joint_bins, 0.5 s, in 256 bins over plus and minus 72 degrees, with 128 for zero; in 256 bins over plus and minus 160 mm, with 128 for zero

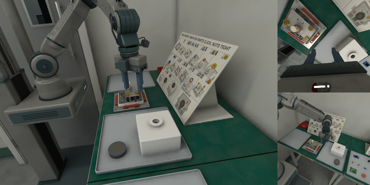R joints -22 43 -75 108 46 66 63, 461 -236 130, 0 -1 -100, 74 -68 0, 54. Torso joints 450. Base. Camera 447 -750 376, 6 88 -47, 99 -11 -9

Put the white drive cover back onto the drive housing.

168 130 161 98 115 128 34 126 129 128 128 128
